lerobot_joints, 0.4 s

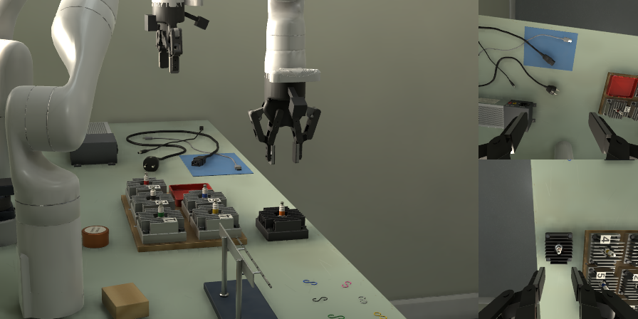R joints 64 55 81 91 -55 81 -75, 517 -135 161, 1 0 -100, -99 12 -1, 40. L joints -32 15 -35 101 9 66 174, 432 357 260, 0 0 -100, 0 -100 0, 85. Camera -68 -1459 511, 34 91 -25, 94 -35 1
{"right_j1.pos": 63.7, "right_j2.pos": 55.4, "right_j3.pos": 81.0, "right_j4.pos": 91.3, "right_j5.pos": -55.4, "right_j6.pos": 81.3, "right_j7.pos": -74.7, "right_grip.pos": 47, "left_j1.pos": -32.1, "left_j2.pos": 15.0, "left_j3.pos": -34.9, "left_j4.pos": 101.4, "left_j5.pos": 9.3, "left_j6.pos": 66.5, "left_j7.pos": 174.4, "left_grip.pos": 100}

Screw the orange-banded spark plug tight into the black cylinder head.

{"right_j1.pos": 63.7, "right_j2.pos": 53.4, "right_j3.pos": 81.9, "right_j4.pos": 88.9, "right_j5.pos": -53.0, "right_j6.pos": 84.0, "right_j7.pos": -76.2, "right_grip.pos": 47, "left_j1.pos": -32.1, "left_j2.pos": 15.0, "left_j3.pos": -34.9, "left_j4.pos": 101.4, "left_j5.pos": 9.3, "left_j6.pos": 66.5, "left_j7.pos": 174.4, "left_grip.pos": 100}
